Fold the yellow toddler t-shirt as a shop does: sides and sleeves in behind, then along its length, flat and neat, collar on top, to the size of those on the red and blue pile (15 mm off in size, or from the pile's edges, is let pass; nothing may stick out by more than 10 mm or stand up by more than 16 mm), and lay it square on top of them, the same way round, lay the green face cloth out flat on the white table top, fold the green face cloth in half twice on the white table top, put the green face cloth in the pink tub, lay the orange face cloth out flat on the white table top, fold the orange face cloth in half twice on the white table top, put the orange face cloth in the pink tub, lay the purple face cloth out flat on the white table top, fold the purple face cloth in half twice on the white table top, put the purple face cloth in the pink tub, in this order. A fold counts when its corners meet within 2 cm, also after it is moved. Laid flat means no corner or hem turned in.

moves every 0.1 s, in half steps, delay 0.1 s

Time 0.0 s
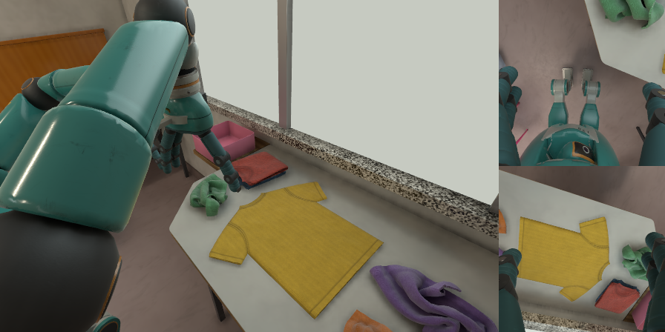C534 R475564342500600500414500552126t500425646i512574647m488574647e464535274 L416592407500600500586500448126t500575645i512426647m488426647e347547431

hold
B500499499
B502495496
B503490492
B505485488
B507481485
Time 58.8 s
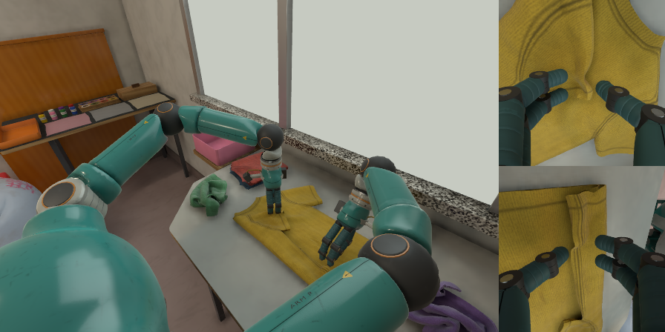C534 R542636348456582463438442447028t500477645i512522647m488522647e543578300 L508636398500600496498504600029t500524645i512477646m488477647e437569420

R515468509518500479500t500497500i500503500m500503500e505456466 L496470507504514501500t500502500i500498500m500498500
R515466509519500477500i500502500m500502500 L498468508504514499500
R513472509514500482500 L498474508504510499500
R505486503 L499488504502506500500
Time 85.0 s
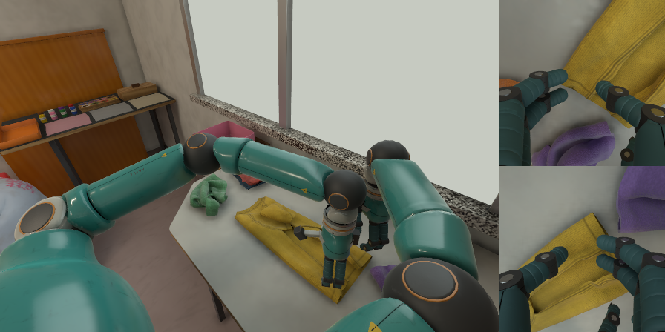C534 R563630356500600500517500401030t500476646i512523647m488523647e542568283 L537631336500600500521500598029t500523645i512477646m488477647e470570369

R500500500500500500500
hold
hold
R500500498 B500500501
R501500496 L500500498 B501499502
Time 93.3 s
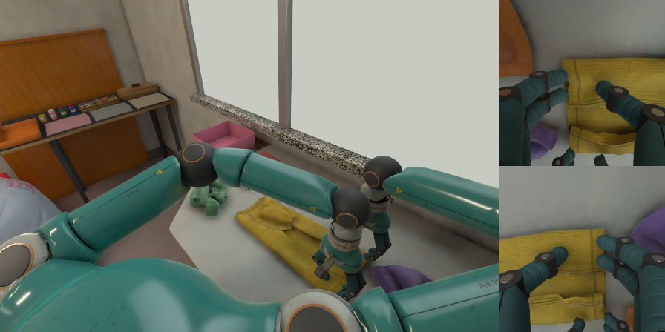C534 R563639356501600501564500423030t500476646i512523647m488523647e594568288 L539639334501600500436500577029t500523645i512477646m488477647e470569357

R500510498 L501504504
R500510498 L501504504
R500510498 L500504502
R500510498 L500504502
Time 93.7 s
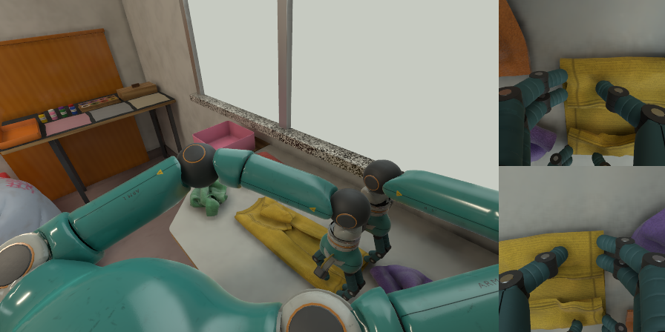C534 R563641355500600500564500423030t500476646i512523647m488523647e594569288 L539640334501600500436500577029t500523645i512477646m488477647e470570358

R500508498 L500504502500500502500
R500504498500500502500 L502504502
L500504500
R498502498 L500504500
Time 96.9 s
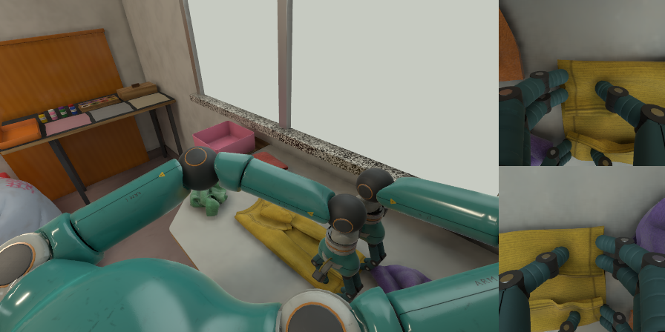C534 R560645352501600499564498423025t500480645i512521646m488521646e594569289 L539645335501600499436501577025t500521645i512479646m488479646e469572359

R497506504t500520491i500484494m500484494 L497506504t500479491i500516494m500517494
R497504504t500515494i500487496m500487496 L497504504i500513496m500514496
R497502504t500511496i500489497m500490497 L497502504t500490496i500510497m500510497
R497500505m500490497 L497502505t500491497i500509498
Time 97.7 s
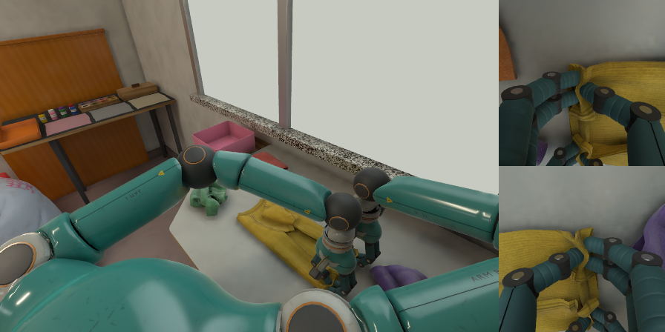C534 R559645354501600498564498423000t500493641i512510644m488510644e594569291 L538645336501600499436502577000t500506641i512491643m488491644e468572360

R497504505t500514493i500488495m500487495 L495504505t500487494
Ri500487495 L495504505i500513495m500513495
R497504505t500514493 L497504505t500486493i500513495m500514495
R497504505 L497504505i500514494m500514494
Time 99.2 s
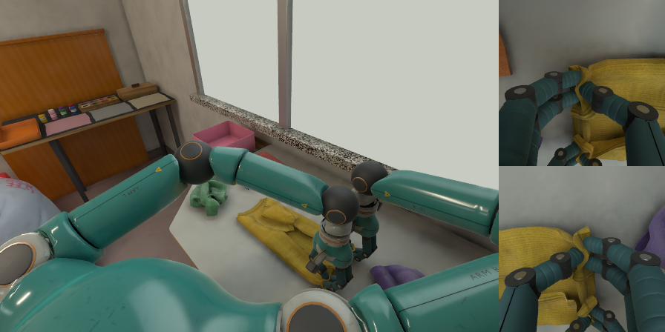C534 R557642356500600499564499423000t500494642i512509644m488509644e594568292 L536642338501600499436501577000t500506642i512492645m488492645e467570362

R495476507e495486503 L495476507
R494476509 L495478507
R495482507 L495482507
R497484505 L495486505
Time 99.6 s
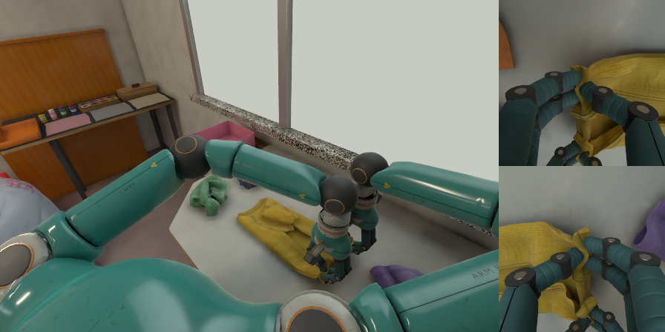C534 R556637357500600500564500423000t500494642i512509644m488509644e593566293 L535636340500600500436500577000t500506642i512492645m488492645e465567362

L497490504
R500498502
hold
hold
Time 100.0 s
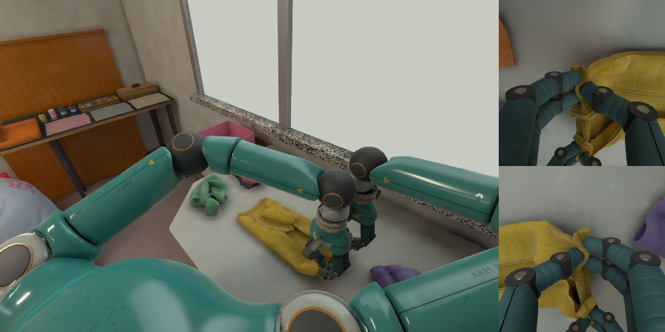C534 R556634358500600500564500423000t500494642i512509644m488509645e593565293 L534634341500600500436500577000t500506642i512492645m488492645e464565363

R496490501 L498492502
R493480505498500500500 L495482505
R492474511 L492474509498500500500
R489472512498500498500 L489472512
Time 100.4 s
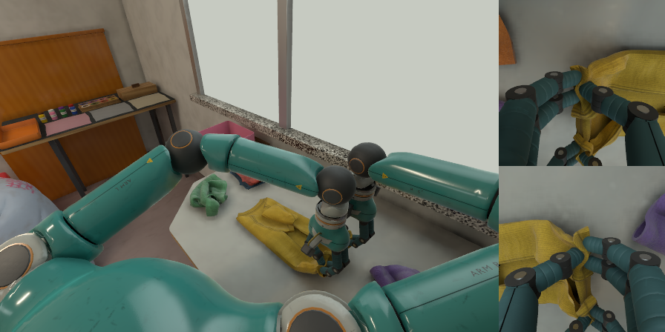C534 R555632358500600499564499423000t500494642i512509644m488509645e593565294 L534632341500600500436500577000t500506642i512492645m488492645e464564363

R489470512498500498500 L489470514498500498500
R487470514496500497500 L487470514498500498500
R487470516 L485470515496500497500
R484472519498500500500 L484470517
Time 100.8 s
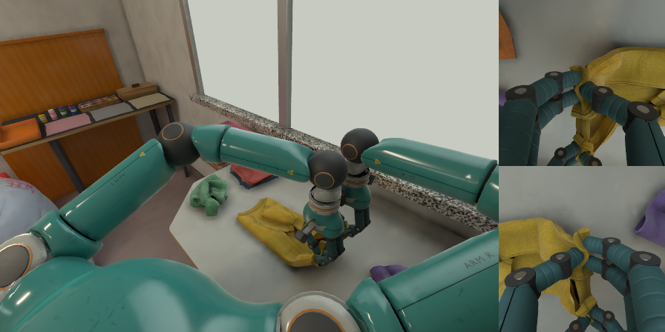C534 R552625361502600498564497423000t500494642i512509644m488509645e591563299 L531625344502600498437503577000t500506642i512492645m488492645e460561366

R482472521496500497500 L484470519498500500500
R480472520 L482472521496500497500
R477474524496500497500 L478474526495500497500
R476474528495498497500 L476474528495500497500
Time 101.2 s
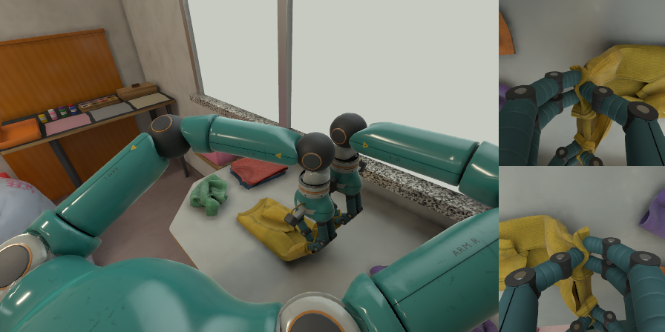C534 R548619366504600496564494423000t500494642i512509644m488509645e588560305 L527619349504600496437506577000t500506642i512492645m488492645e454558370

R473474531493498495500 L474474529495500495500
R471474531493500495500e466474550 L471474533493500495500
R467478534493500495500 L468476537493500495500
R466480536495500495500 L466480536493500495500
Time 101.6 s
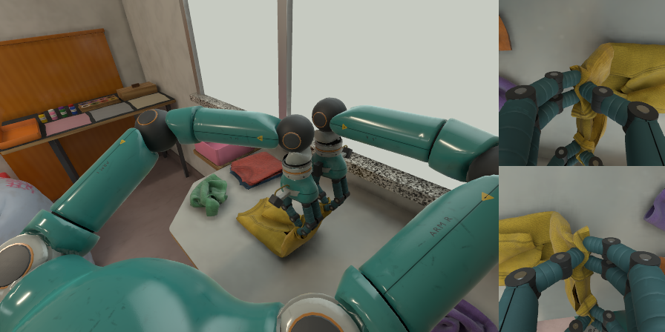C534 R542613372508599491564488424000t500494642i512509644m488509645e582555315 L521613355508599491437512577000t500506642i512492645m488492645e446557376

R466488536495500495500m500486494 L468488537493500496500
R468494537493500495500 L468494537493500496500
R466500538493500495500i500486494 L466498536493500495500
R466502538493500495500 L466502538493500495500
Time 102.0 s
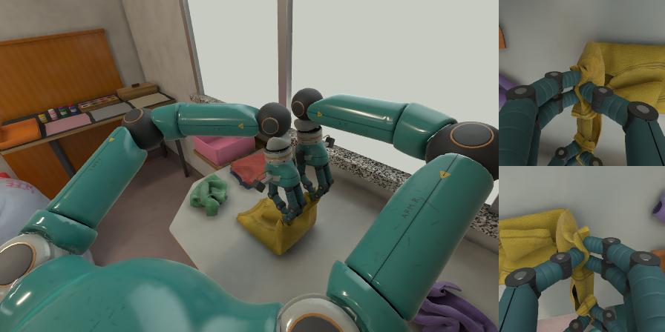C534 R535611380512598486563482425000t500494642i512509644m488509645e574552327 L514611363511598486437518576000t500506642i512492645m488492645e435558382

R466506538493500495500t500516492 L466504540493500495500
R466508538493500495500 L467506540493500495500
R466508538493500495500 L468508538493500495500
R466510536495500495500m500485493 L468510537493500495500
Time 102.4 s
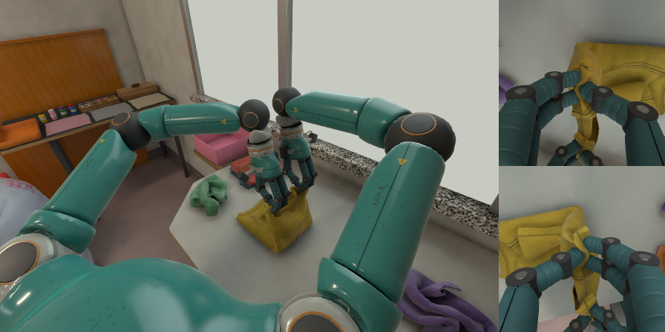C534 R527612389516597480562475426000t500494642i512509645m488509645e563553338 L506612371516597480438525575000t500506642i512492645m488492645e425561387

R469512535495500493500t500516491i500485493 L469512535493500495500i500514493
R471512533493500493500e446506538 L471512533493500495500
R474514529493500495500e448508535 L474512529493500495500
R474516527495500495500 L474516527493500495500
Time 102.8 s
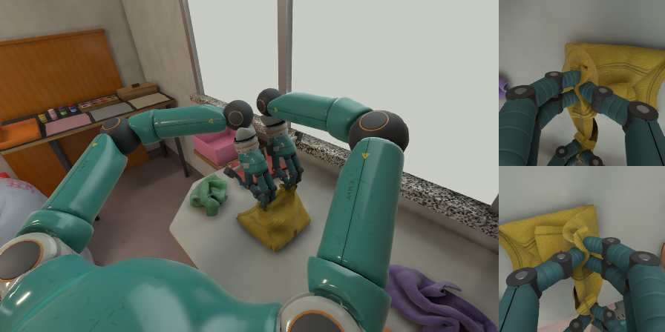C534 R520614396521595475560468427000t500495642i512509645m488509645e552555347 L500614379520595475440532573000t500505642i512492645m488492645e415566391

R476522526495500495500 L476520526495500495500
R479524524495500495500 L478522526495500495500
R481524523495500495500 L481524523495500495500
R482524521495500495500 L482524521495500495500t500485492
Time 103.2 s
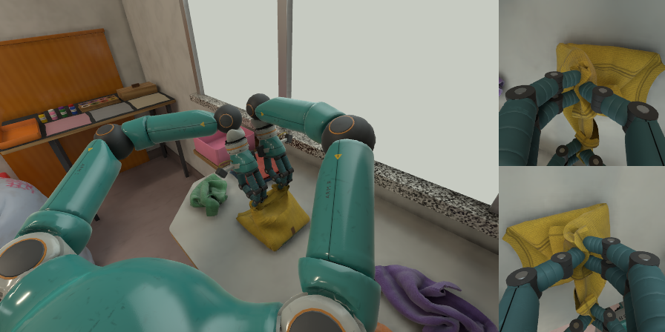C534 R515619401524593471559462428000t500495642i512509645m488509645e542559354 L495619384524593471441538572000t500505642i512492645m488492645e408571393

R482526519495498497500 L482524519495500497500
R482524517495498497500 L484522517495500497500
R487522516496500497500 L487522516495500497500
R489518512496500497500 L489520514496500497500
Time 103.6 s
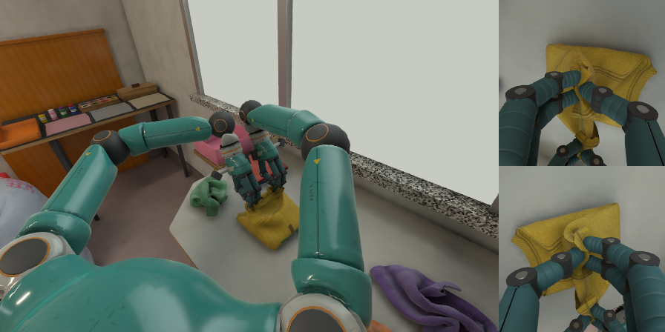C534 R511624405527591467558458431000t500495642i512509645m488509645e533564358 L491624388527591467442542570000t500505642i512492645m488492645e403575394

R493510507498500498500 L495510507m500515493
R498504502 L498502502
hold
hold
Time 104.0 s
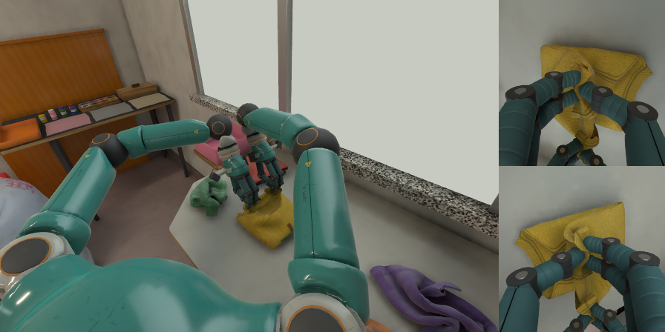C534 R510626406528590467558456431000t500495642i512509645m488509645e529567360 L490626389528590466443543570000t500505642i512492645m488492645e401578394

R497504504498500500500 L498504502498498498500
R495508507496498497500 L495508505496498497500
R492510509495498497500 L494510509495498497500
R490512510495498497500 L494512509493498496500
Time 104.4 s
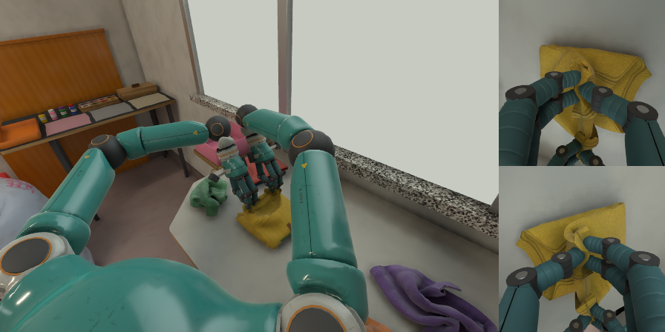C534 R510627407529589465558454432000t500495642i512509645m488509645e527568361 L489627390529589465443545568000t500505642i512492645m488492645e400578394

R492514511495496497500 L493514507493496496500
R492516509495496497500 L493514507493496496500
R493518507495498497500 L495516505493498496500
R493518507496498497500 L495518505493498496500
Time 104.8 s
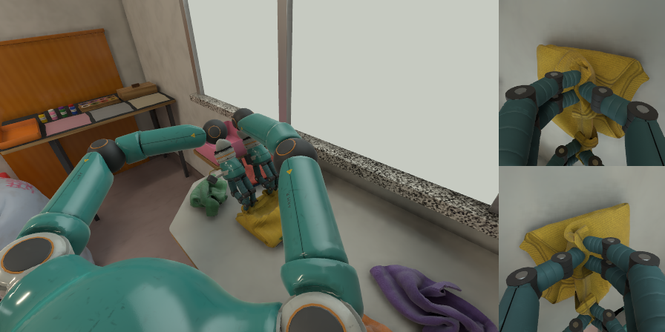C534 R508630409532587462558450435000t500495642i512509645m488509645e520573362 L488630391532586461442551564000t500505642i512492645m488492645e398582394

R495516507496498499500 L495516505495498497500
R495516505496498499500 L495516503496498497500
R495516503 L498514502496498497500
R498512502498498498500 L498512502496500497500
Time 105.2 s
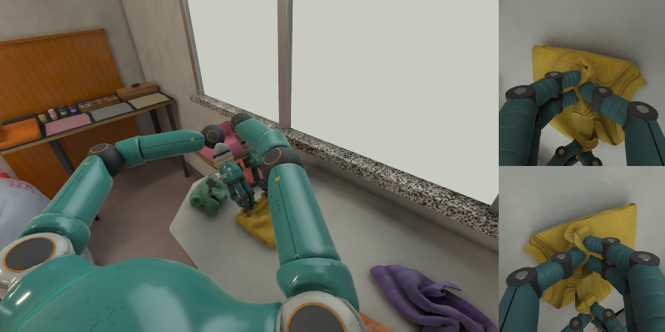C534 R507634410533585460558448438000t500495642i512509645m488509645e513579363 L487633392535584458443554561000t500505642i512492645m488492645e396585394

R500506502
hold
R500500500 L500500500
hold
hold
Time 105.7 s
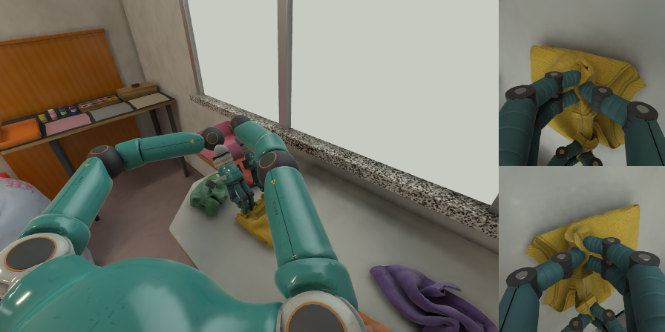C534 R506635410534585459558447438000t500495642i512509645m488509645e511581363 L487634392536583457444556561000t500505642i512492645m488492645e395587395

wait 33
R500500500500500502500t500512494i500488495m500488495 Lt500488494i500511495m500512495
R498502500502500502500t500510495i500490496m500489496 L500502500502500502500t500490496i500510496m500510496
R498502502504500503500t500506497i500493497m500493497 L500502502t500495498i500506498m500507498
R499500504504500503500t500496501i500501500m500501500 L500500502502500502500t500504501i500498500m500499500
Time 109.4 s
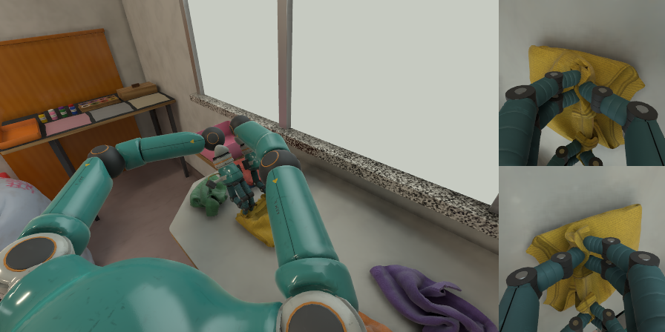C534 R506635410533585460559448438000t500494642i512509645m488509646e512580363 L487635392535584458443555561000t500505642i512492645m488491645e396586395

R499500504t500489503i500506501m500507501 L497500504t500511503i500492501m500493501
R497502504502500502500t500489503i500506501 L497502504504500501500i500493501
R495502503504500503500t500486502i500510501m500510501 L497502504504500503500t500512502i500490501m500490501
R497500504504500503500t500494501i500505501m500505501 L497500504t500506501i500495501m500495501
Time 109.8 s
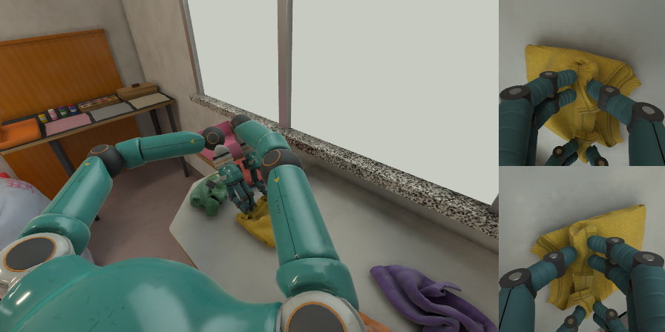C534 R506635411532587462560450437013t500484645i512514646m488515646e512580363 L486635393534585459442553562012t500515645i512486646m488486646e396586394

R497500504504500503500t500494500i500506500m500506500 L497502504502500502500t500507500i500493500m500493500
R495502505504502503500i500504500m500504500 L495502505t500503500i500496500m500496500
R495502505505502505500t500497500m500504500 L495502507505500503500t500504500i500496500m500496500
R495502507509500508500t500498500i500503500m500503500 L494502509509500506500t500503500i500497500m500497500
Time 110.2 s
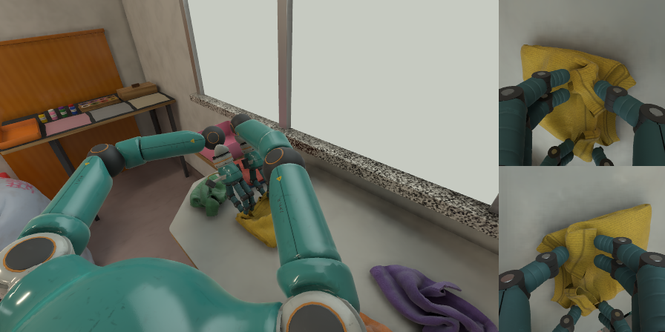C534 R505636412530589464560454435027t500477646i512521647m488521647e514579363 L485635394532586460441551563026t500522645i512479646m488479647e396585394

R494500509511500508500 L492500509511500508500
R490500510511500508500t500498500i500502500m500502500 L490500510511500508500t500502500i500498500m500498500
R487500512509500508500 L487502512511500508500
R489500512509500508500t500498500i500502500m500502500 L487502514511500508500t500501500i500498500m500498500
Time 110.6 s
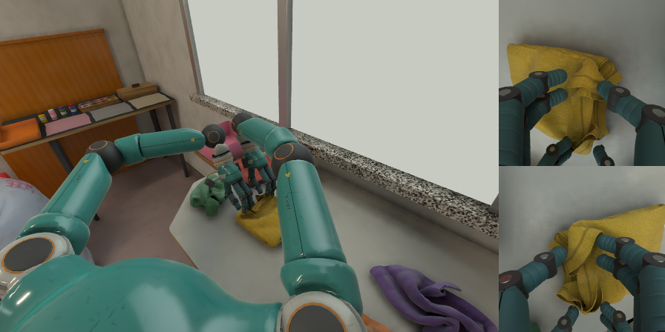C534 R503636414524593471563462432031t500475646i512523647m488524647e518576363 L483636396527590467439543567031t500525646i512476647m488477647e396583394

R489500512511500508500 L489500514511500508500t500501500
R489500514511500508500 L489500514509500508500
R489500514511500508500 L489500514509500508500
R489500514511500508500 L489500514511500508500
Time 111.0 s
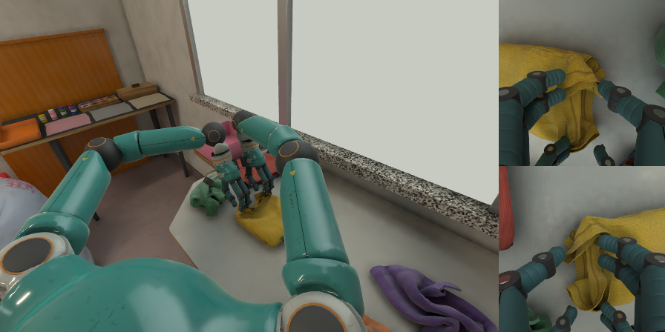C534 R500636417518596478565471430034t500474646i512525647m488525647e521575363 L480636400522594474436534569034t500526646i512475647m488475647e397580394

R489498514511500508500 L489498514511500508500
R489496514511500508500 L487498514509500508500
R489496514511500508500 L487498516509500508500
R489496514511502508500 L489498514509500508500
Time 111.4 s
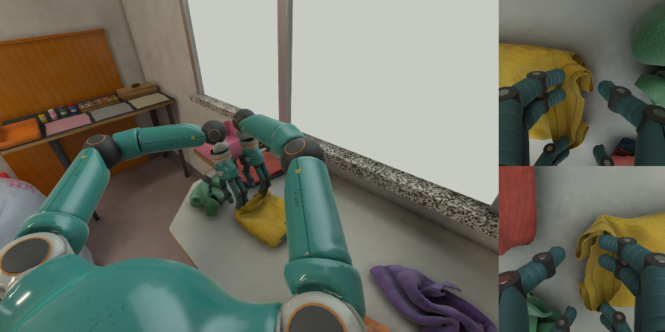C534 R498636421512598485567481428034t500474646i512525647m488525647e523574362 L477636403516597481435525571034t500526646i512475647m488475647e397578394

R492498509507500505500 L495498507
hold
L500500500502500500500
hold
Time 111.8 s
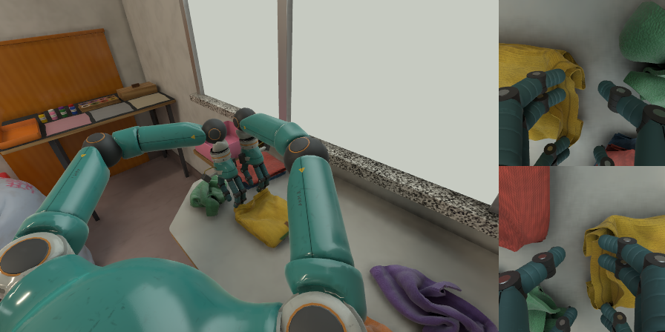C534 R496635422509599489568486428034t500474646i512525647m488525647e525573362 L476635404513598484434521572034t500526646i512475647m488475647e397577394

L500500500
hold
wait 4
R500486500502500502500 L500484500504500503500
R498470502505500505500 L498470502507500505500
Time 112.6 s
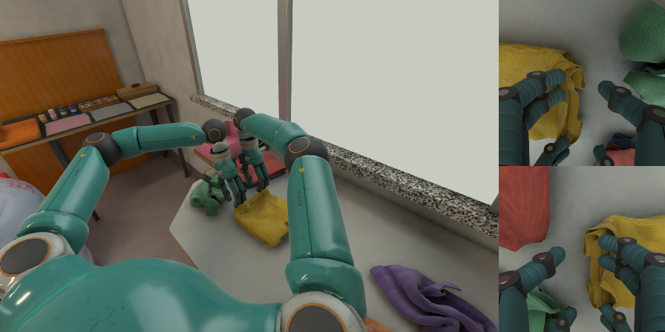C534 R496635422509599489568486428034t500474646i512525647m488525647e525573362 L476635405513598485434520572034t500526646i512475647m488475647e397576394

R500460502507500505500 L500462500511500508500
R500462498507500505500 L502462498512500511500
R508464491507500505500 L508464491511500508500
R516466483505500505500 L516468481507500505500e520466492
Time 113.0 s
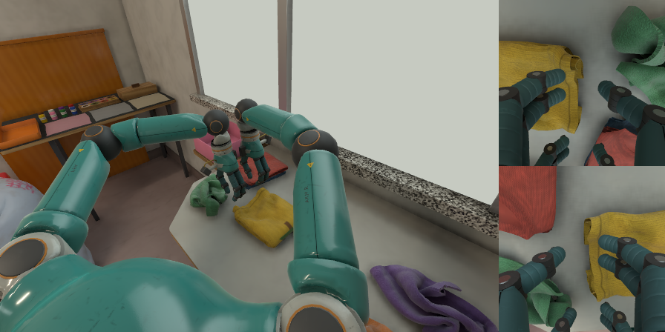C534 R496627422505600494568493427034t500474646i512525647m488525647e529568360 L476627405507600492433510574034t500526646i512475647m488475647e400571393

R528468471505500505500e556464474 L527468467505500505500e534466493
R539470459 L537470456507500505500e542474492
R547476450504502503500 L545478448507500505500
R549482447504500503500 L547484446507500505500
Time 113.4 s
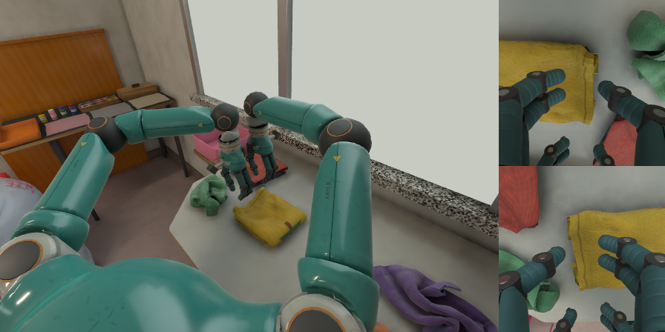C534 R503621415502600498568497427034t500474646i512525647m488525647e541561355 L483620397503600498433504574034t500526646i512475647m488475647e406565391

R547490450504500503500 L545492448
R542496453 L540496453502500502500
R539500457 L537500456
R541500459 L537500456
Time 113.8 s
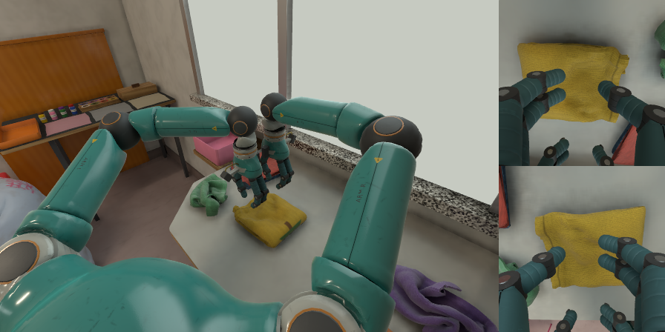C534 R513619405500600500568500427034t500474646i512525647m488525647e557557345 L492619386500600500433500574034t500526646i512475647m488475647e417561389

R540500461 L537500456
R538500461 L537500458
R534500464 L534500462
R531500467 L529500465
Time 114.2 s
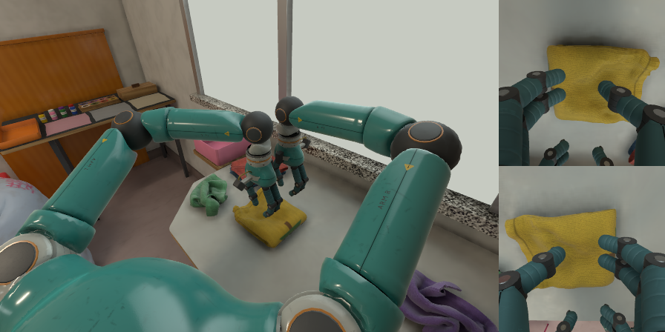C534 R522619396500600500568500426034t500474646i512525647m488525647e567556338 L501619377500600500433500574034t500526646i512475647m488475647e426561387

R528500471 L524500470
R523500476 L521500476
R513500486 L513500486
hold
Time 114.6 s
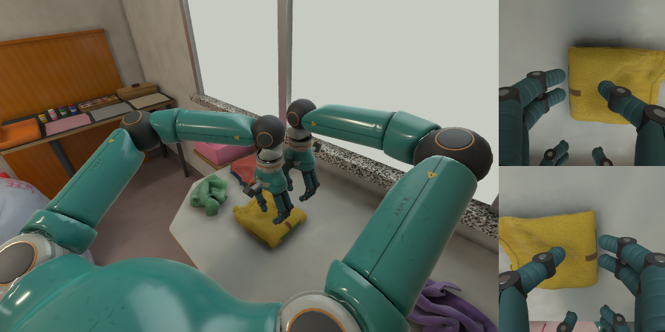C534 R527619390500600500568500426034t500474646i512525647m488525647e573557331 L506619371500600500433500574034t500526646i512475647m488475647e433560384

L500500500
hold
R500502500 L500502500t500501500
R503514496e503498495 L502514498
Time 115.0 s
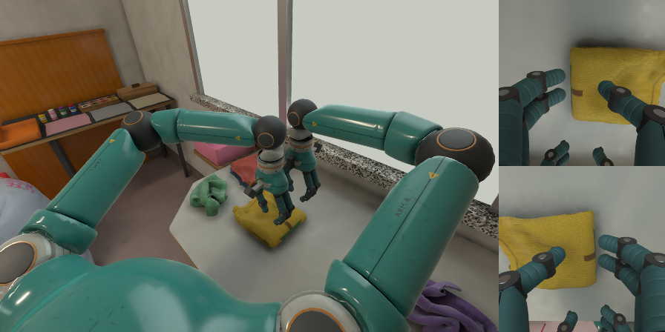C534 R527619390500600500568500427034t500474646i512525647m488525647e573557331 L506619371500600500433500574034t500526646i512475647m488475647e433560384

R505526493502498502500t500499500i500501500m500501500 L505526495502498502500i500499500m500499500
R508532489 L507534493t500501500
R511538488502498500500t500498500i500502500m500502500 L510538492502498500500t500502500i500498500m500498500
R510542490502498500500 L508542491502496500500
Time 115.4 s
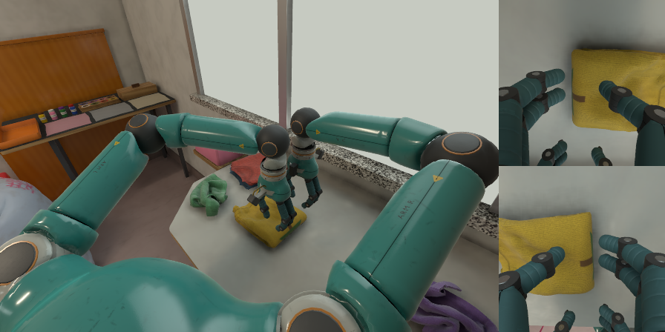C534 R529625388499600501569501427036t500473646i512526647m488526647e575558329 L508625370499600501432499573036t500527646i512474647m488474647e435562384

R508542491502498502500t500498500i500502500m500502500 L505544493502496502500i500498500m500498500
R507540493504498503500 L505540495502498502500
R505538495 L505538497502498502500
R503536495502498502500 L503536496
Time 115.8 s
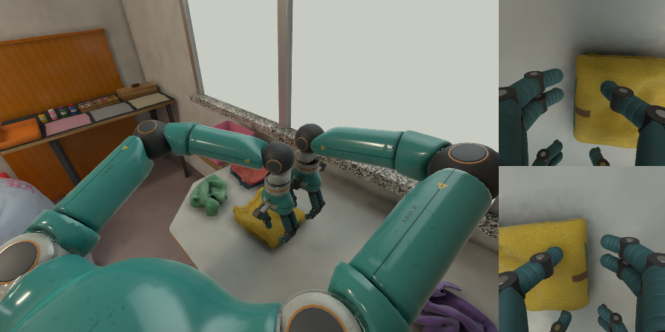C534 R530634387498600502570503429040t500471646i512528647m488528647e578562328 L509634368497600502430497571039t500529646i512472647m488472647e438566384

R503534496 L503534496502500500500
R502532498 L502532498
R500528498e499506504 L500528498
R500524500e500502502 L500522498
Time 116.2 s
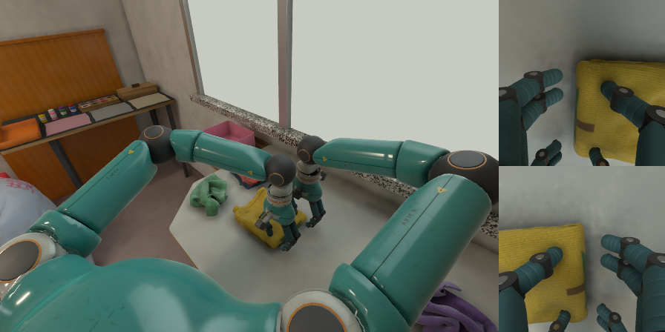C534 R531641386497600503570504429040t500471646i512528647m488528647e579565328 L509641368497600503430495571039t500529646i512472647m488472647e440570384

R500518500502500500500 L500520498502500500500
R500516500 L500516500
R502514500 L500512500
L500510502
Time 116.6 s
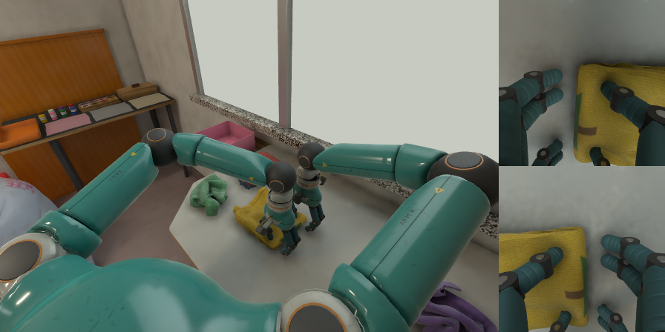C534 R531644386496600504571506429040t500471645i512528647m488528647e579566328 L509644368496600504430494571039t500529645i512472647m488472647e441572384

hold
Lt500501500
hold
Ri500499500m500499500 Lm500501500
R500508500t500504499i500496499m500496499 Lt500495499i500504499m500505499
R500508502t500503501i500496500m500496500 L497506504t500498501i500504500m500504500
R497508504t500504499i500496499m500496499 L495506505t500497501i500504500
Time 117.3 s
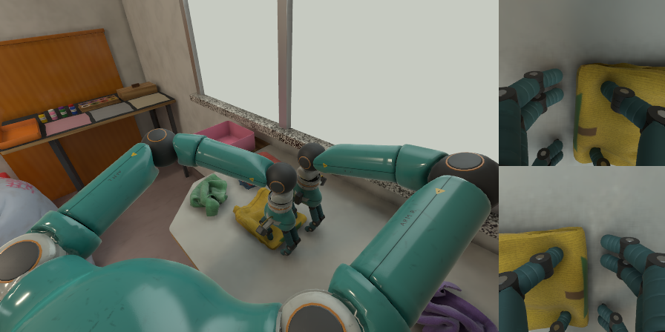C534 R530645386496600505571506429038t500472645i512527647m488527647e580566328 L509645368496600505430494571038t500529645i512473647m488473647e441572384

R497508504t500511498i500492498m500492498 L495506505t500497501i500504500m500504500
R499508504t500501500i500499500m500499500 Lt500497501m500503500
R500508502t500505499i500496499m500496499 L497508504t500498499m500503499
R500508502t500496501i500500501m500499501 L497508505t500490497i500508498m500509498
